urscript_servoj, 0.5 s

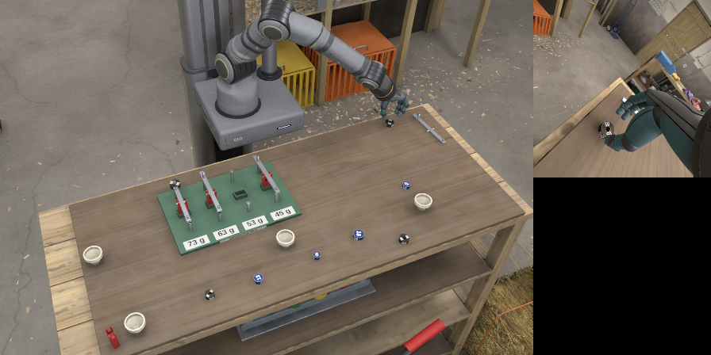R joints -18 33 38 102 15 26 -59, 310 418 53, 0 0 -100, -6 100 0, 37, tips 12 14 104, 20 64 105, 5 64 105. Torso joints 533. Base. Camera 1423 -440 1160, -65 26 -72, 37 93 -1
servoj([-0.3191, 0.5699, 0.6613, 1.7761, 0.2703, 0.4464, -1.0304])
rq_move(137)
set_thumb([0.012, 0.014, 0.104])
set_index([0.020, 0.064, 0.105])
set_middle([0.005, 0.064, 0.105])
set_torso([0.533])
set_base([0.000, 0.000, 0.0000])

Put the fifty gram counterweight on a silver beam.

servoj([-0.3124, 0.6354, 0.6648, 1.7941, 0.2630, 0.3736, -1.0696])
rq_move(136)
set_base([0.000, 0.000, -0.0001])
